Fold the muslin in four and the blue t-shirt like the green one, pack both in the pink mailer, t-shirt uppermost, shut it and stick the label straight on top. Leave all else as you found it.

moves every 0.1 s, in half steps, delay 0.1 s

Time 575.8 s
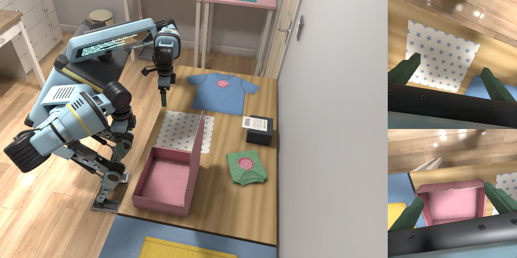C545 R441702440500600500508500600110e380670398 L474715518500600500507501600110e473671594

hold
B500502498
B500508493
B500516487
B500523482
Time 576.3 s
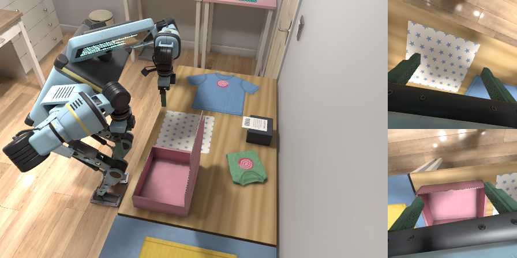C545 R440703441500600500509500600110e379670400 L474715519500600500509500600110e473671594

B501528478
B501531475
B501531474
B501529476
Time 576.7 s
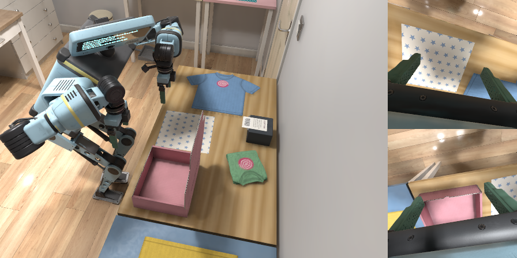C545 R435702449500600500516500599110e371670411 L474715524500600500515500599110e478671599

B500526479
B500520483
B500513489
hold
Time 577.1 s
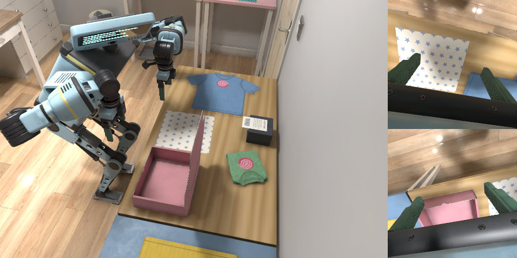C545 R430702456500600500522500598110e364670422 L474715529500600499521501598110e483671603

hold
hold
hold
hold
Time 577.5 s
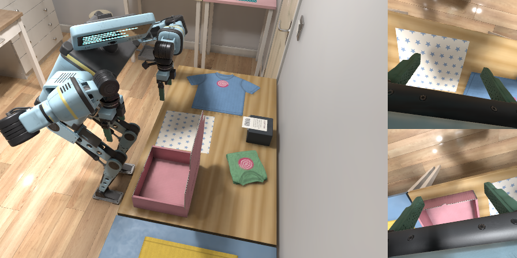C545 R430702456500600500522500597110e363670423 L474715528500600500522500598110e483671604

hold
hold
L506502499500494500460
L512506500498490502460
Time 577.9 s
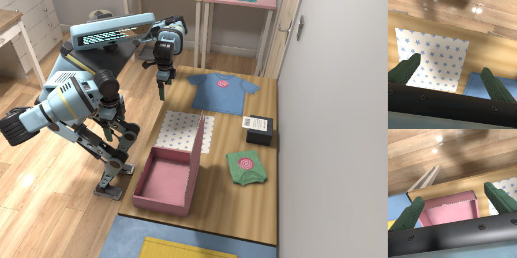C545 R430702456500600500522500597110e363670423 L474715528500600500521500598109e483671604

L514508502498488502460
L516508501498486502460
L516506499498484502460
L518508499498482502500
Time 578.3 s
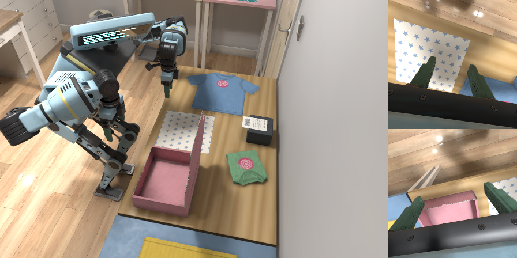C545 R430702456500600500522500597110e363670423 L477716529498600498511502599051e484672605

L520510499498480502500
L522512498498478502500
L524512500498478502500
L526512500497476505500
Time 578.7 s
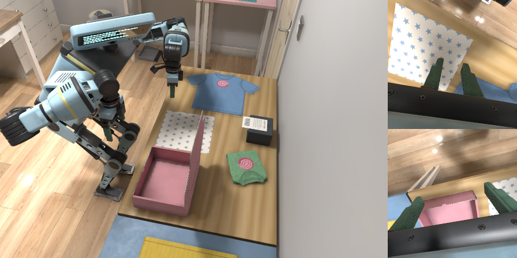C545 R430702456500600500522500597110e363670423 L482719528496600497495503600033e485674605

L530514499497472505500
L533514501496470503500
L535516500496468503500
L535518500497468505500
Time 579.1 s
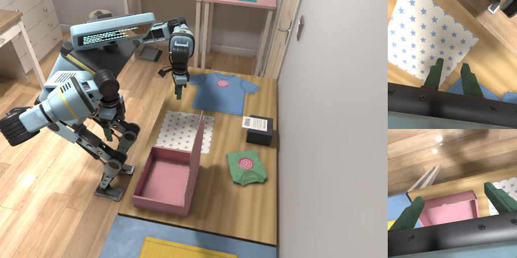C545 R430702456500600500522500597110e363670423 L489722528494600494474505596033e486676607

L536518498497466505500
L538516498497464505500
L540518499497464505500
L540518499495464505500
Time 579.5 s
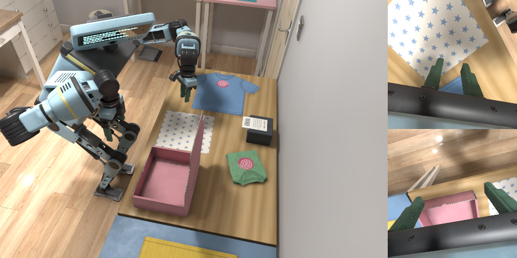C545 R430702456500600500522500597110e363670423 L497726528493599490449505586033e487679608

L540518499495462505500e503506506
L540518499497464505500
L538518500497466505500
L536516498497466505500
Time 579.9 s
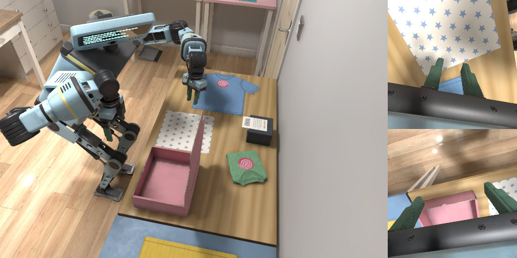C545 R430702456500600500522500597110e363670423 L506730528492599485427505569033e487681609

L535516500497468505500
L532516499497470505500
L532514499497472505500
L530514499496474503500
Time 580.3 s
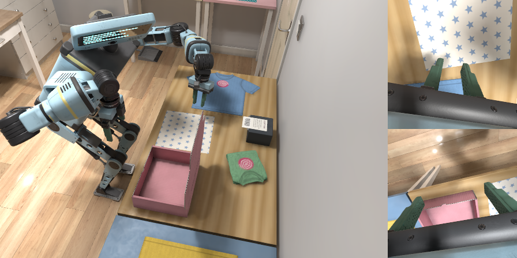C545 R430702456500600500522500597110e363670423 L513733528493598481413503549033e488684609

L526512500498476502500
L524510500498478502500
L522508500498480502500
L520510501498482502500
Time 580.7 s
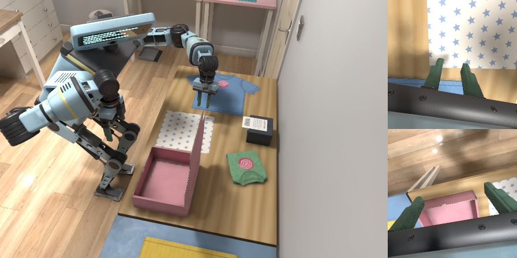C545 R430702456500600500522500597110e363670423 L519736528494597478406502533033e488686609

L518508499498484502500
L516508499498486502500
L514506500498486500500
L514506500498488500500
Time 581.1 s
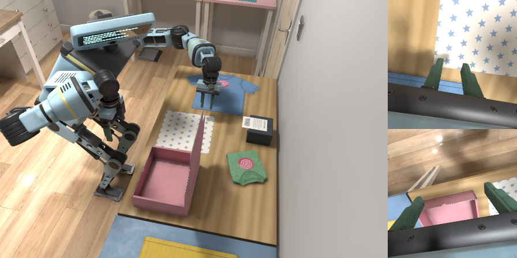C545 R430702456500600500522500597110e363670423 L523738528495597476402500521033e488687608

hold
L502502500500498500500
hold
hold
hold
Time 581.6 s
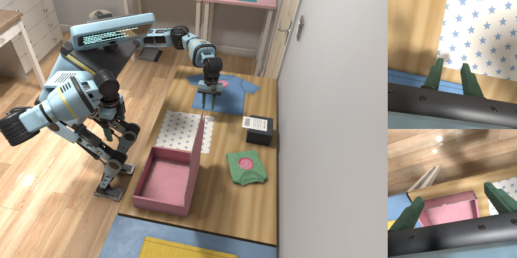C545 R430702456500600500522500597110e363670423 L524738528496597476401500517033e489688608

hold
R500502498502504500500
R501504494504508499500
R502506489506512497500
R502508489508516497500e493522493
R502510487510520498500e491522493
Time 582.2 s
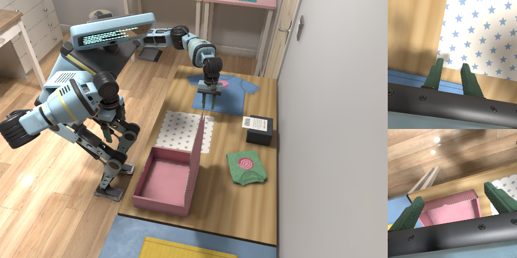C545 R430703455502600503528497596110e363673422 L524738528496597476401500517033e489688608

R506512487510524498500e494530491
R508516486512526498500e496536490
R510518486514528498500e498546488
R512520488516530499500e502550487
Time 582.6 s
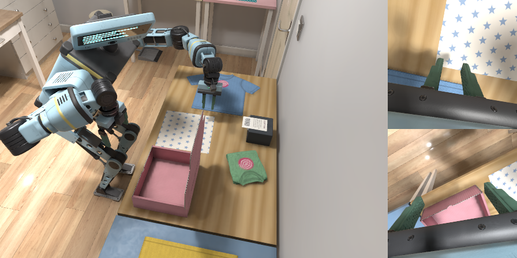C545 R431706452504599510544489589110e362679421 L524739528496597476401500517033e489688608

R517524491518532501500e510552488
R522526496519532503500
R526528500517530503500e522554488
R531530505517530505500e531562491
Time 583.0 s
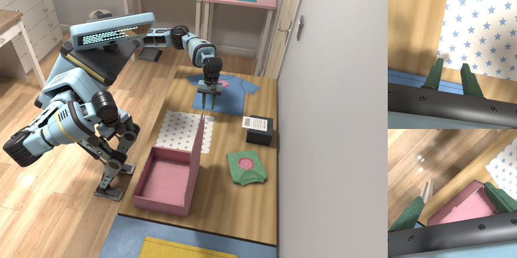C545 R435711450508597523564478574110e363690418 L524738528496597476401500517033e489688608

R537530512517528507500e541556491 Le502500500
R541530517518526511500e550548494
R547526525516526511500e560542498
R550524532513524514500e563538499
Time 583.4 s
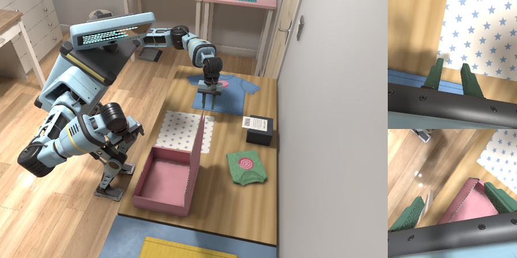C545 R443717452508594534579473555110e372702416 L524738528496597476401500517033e489688608

R551520538509522515500e574528504
R554516542505520515500e574518506
R553512548501520516500e577508509
R553508550496518515500e582500515
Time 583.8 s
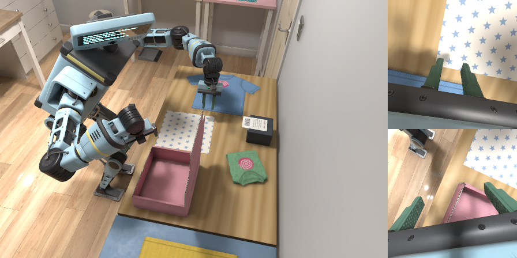C545 R454722460504592540590480538110e388709417 L524739528496597476401500517033e489688608

R549506552492518515500e582490518
R547502551488518514500e579480521
R545500549484516513500e573472522
R540498546482518511500e567464525
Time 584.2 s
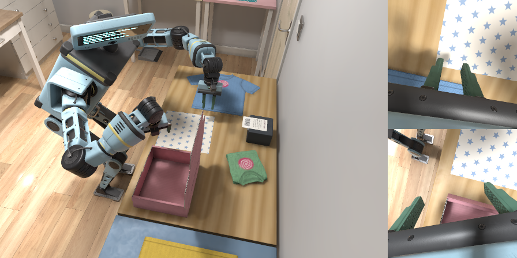C545 R465723471498594535596493526110e406707421 L524738528496597476401500517033e489688608

R538494544479518508500e564462528
R535492539477518506500e558458529
R530492533476518504500e552452532
R527490528476518502500e542452529
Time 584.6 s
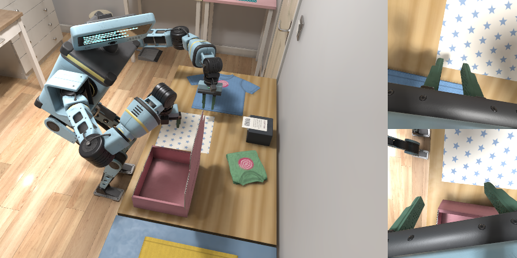C545 R474722480494598520599504513110e421699427 L524739528496597476401500517033e489688608

R524490522476518500500e535452528
R521490517477518498500e531454527
R520488513479516495500e525456528
R516488511479514495500e521456527
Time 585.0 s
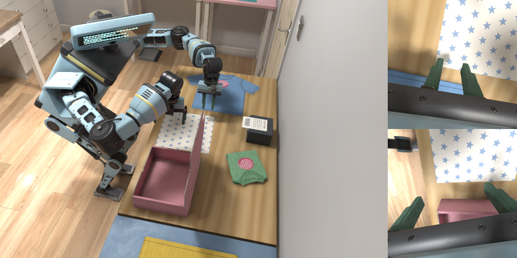C545 R479720486494600503600506498110e429688433 L524738528496597476401500517033e489688608

R514490508481514497500e518464525
R513490504485512496500e511472518
R509494503489508496500e506478513
R504494501491506497500e506484511
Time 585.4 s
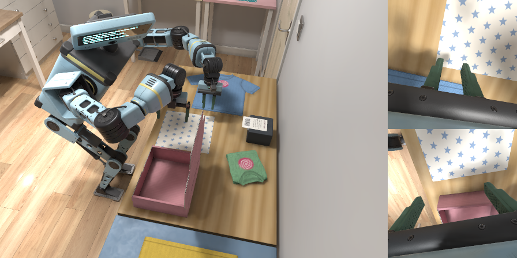C545 R482718487496599489599502487110e433680439 L524738528496597476401500517033e489688608

R504496501496504499500
R502498500498502498500
hold
hold
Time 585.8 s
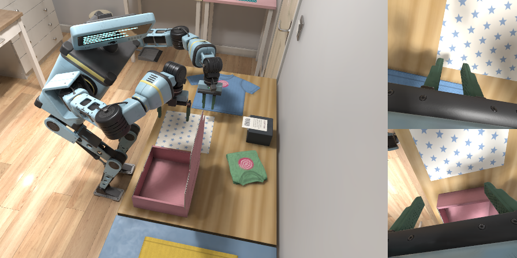C545 R483717488498599485599500483110e434678440 L524738528496597476401500517033e489688608

hold
R512512498498500500460e503488508
R528524495496500501460e506486511
R541532493496500501460e517498517
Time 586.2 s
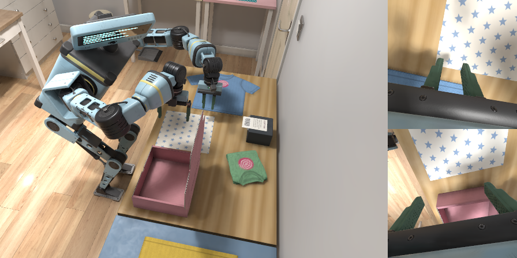C545 R484718487498599484599500483109e434677441 L524738528496597476401500517033e489688608

R549540492494500501460
R559550490492500501460
R569556488492500501467
R573558488490498502500
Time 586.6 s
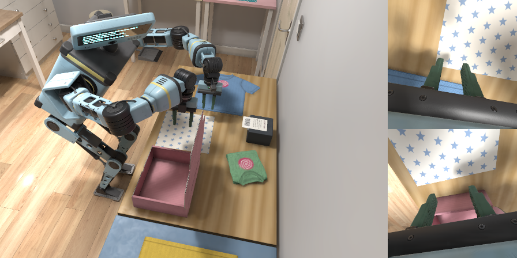C545 R495727486496598480599500483051e439679446 L524738528496597476401500517033e489688608

R571558488490498500500
R565552489492500499500
R555542491494500499500
R543534493494500499500
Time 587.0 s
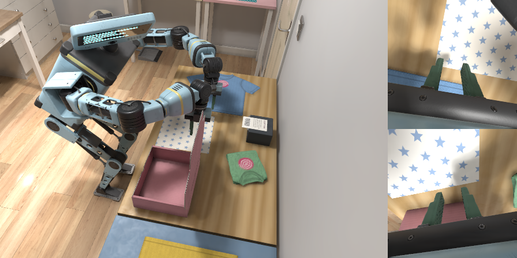C545 R510739483495596474599501483033e448685455 L524738528496597476401500517033e489688608

R532526495
R518514497498500500500
R506504499
hold
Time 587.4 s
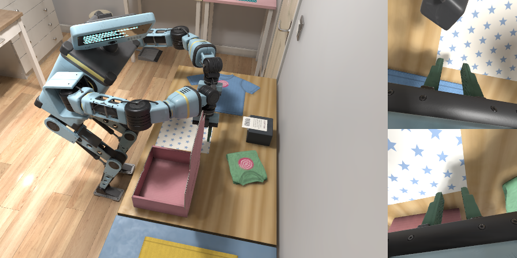C545 R517745482494596471599501483033e452689461 L524738528496597476401500517033e489688608

hold
R502506498498500498500 L504510499
R503512495 L506522499
R505520493496500501500 L508534501
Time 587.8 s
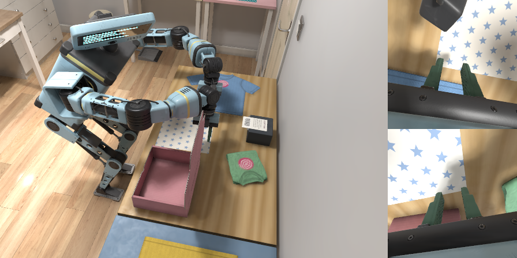C545 R517745482495595471599500483033e453689461 L524739528496597476401500517033e489688608

R507524491494500501500 L512542500
R506526489494498501500 L514546500
R506524489494498501500 L512544498
R505520491494500501500 L510536498
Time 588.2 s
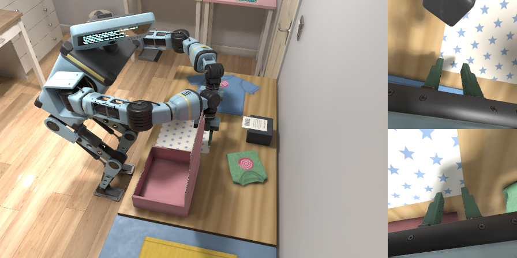C545 R519750480494594467599500484033e454691462 L527748528496597476401500517033e489693606

R505514495 L508526501
R502508498 L504514501
hold
hold
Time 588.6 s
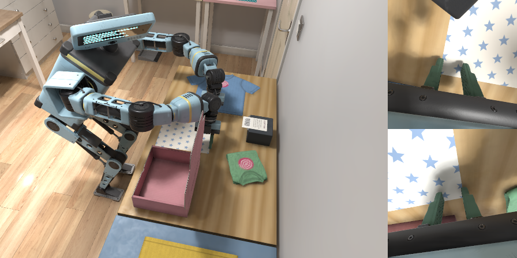C545 R519754479494593465599500484033e454693464 L528754528496597476401500517033e489697605

hold
hold
R502502500 L500502498
R500504498 L500506498
R500506498 L500508498
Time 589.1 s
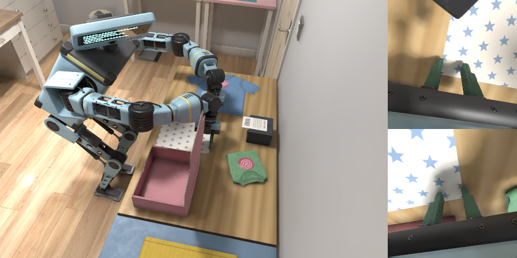C545 R519754478494593465599500484033e454693464 L528754528496597476401500517033e489697605

R500508498 L500506498
R500508498 L500506498
L500508498
L500508498
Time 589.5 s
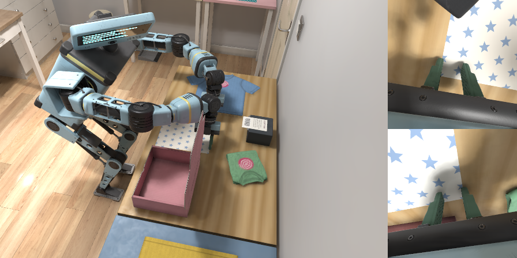C545 R519754478494593465599500484033e454694463 L528755527496597476401500517033e489697605

L500506498
L502506498
L502508498
L500508498
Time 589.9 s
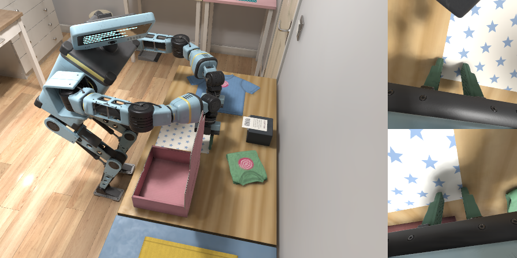C545 R519754478494593465599500484033e454694463 L528757527496597476401500517033e489698604

L500508498
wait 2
R500508498500500502492 L500508498500500500492
hold
R500508498500500500492 L500508498500500500492
R500508498500500500492
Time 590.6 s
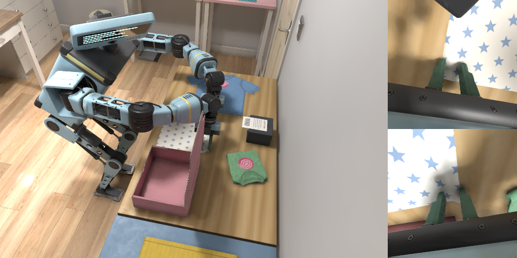C545 R519754478494593465599500484025e454694464 L528757527496597476401500517025e489698604

L502508500500500500492
R500508498500500502493
L502508500500500500495
R500508500500500500496
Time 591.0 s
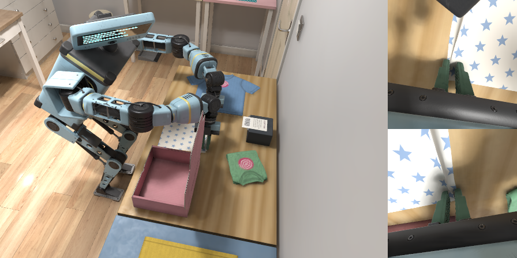C545 R519754478494593465599500484010e454694463 L528757527496597476401500517012e489698604

L500506500500500500497
R500508498500500500497 L500508500
hold
hold
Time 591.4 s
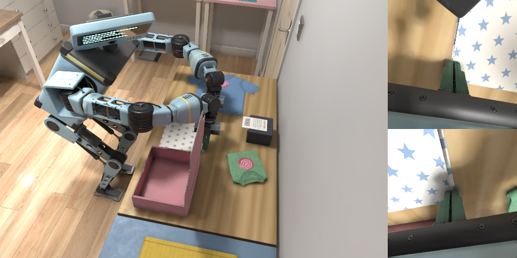C545 R519754478494593465599500484002e454694463 L528757527496597475401500517001e489698604

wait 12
R498498500 L498498500
R496488501 L496488501
R494480501500500498500 L494478501500500498500
R492476501 L492476503
R490476500499500496500 L489476504499500496500
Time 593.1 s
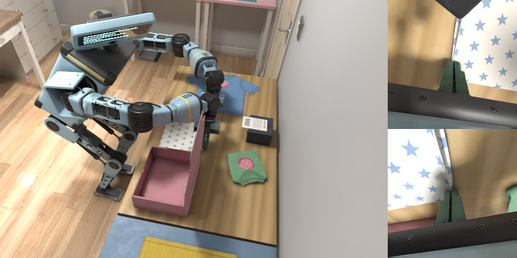C545 R518752478495593465599499484002e453692462 L527754527497597475401501517001e489697605

R486476500 L486476502499500496500
R482474503499500496500 L482474503499500494500
R478474504499500494500 L478474504499500494500
R470474505499500492500 L472474505499500492500
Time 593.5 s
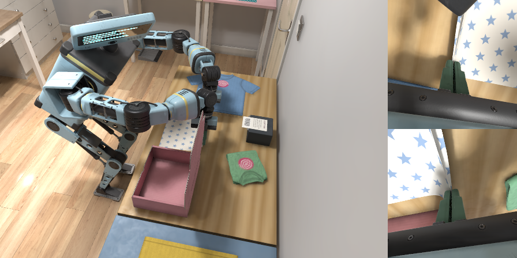C545 R515747478498593464599496484002e451689458 L524749527500597475402504517001e489693609

R465474506498500490500 L465476506498500490500
R457478507498500488500 L459478509498500488500
R451484508498500486500 L453482510500500486500
R449488509497500484500 L447488509499500484500
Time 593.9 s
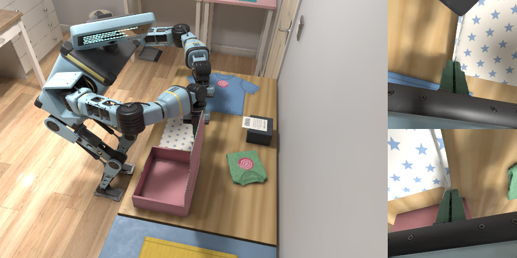C545 R508741480505593463598488484002e446685451 L517743529507596473402512517001e490688616

R445494509497502484500 L443496510497500484500
R443502510497502484500 L443502512497500482500
R443508510497500484500 L443508512497500482500
R445514509497500484500 L447514509497500484500e495480509
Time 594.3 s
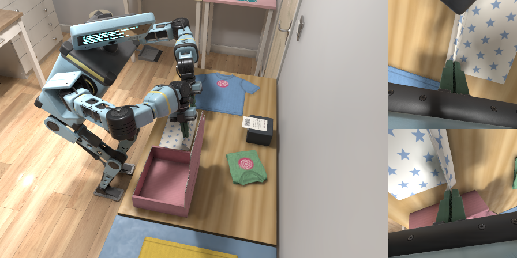C545 R496740482516590461596476484002e439683443 L504742531519594472404525516001e489683622

R449518509498500486500 L451518508498500486500e496484499
R457520507498500488500e483502485 L457520507498500488500e500494498
R463522506498500490500 L463524506498500490500e501506492
R470522505499500492500 L470524505499500492500
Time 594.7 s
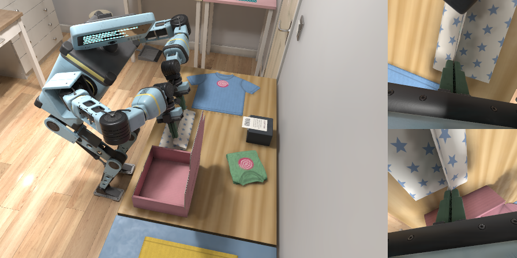C545 R485743484527587459592465485002e434684439 L493745533530591470408536516001e488681624

R474524504499500492500 L476522504501500492500
R480522503499500494500 L482520503501500494500
R484518501499500496500 L484520503499500496500
R488516502 L488518502499500496500
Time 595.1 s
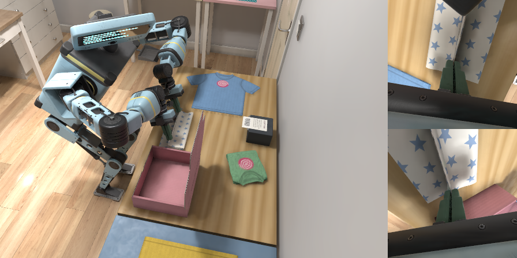C545 R479748485532585458590459485002e434687438 L488750533535589469410541516001e489682622

R492518501500500498500 L492518501499500496500
R494518501 L494518501
R494516501500500498500 L494516501
hold
